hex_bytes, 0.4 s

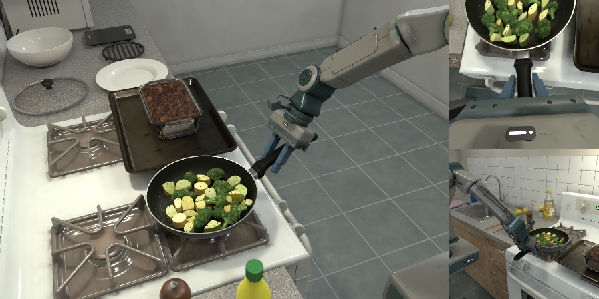R 101 648 771, -46 85 -27, -51 0 86, 35. Camera 1645, -1 62 79, 100 2 0

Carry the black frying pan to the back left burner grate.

7FC80C803800800800B84
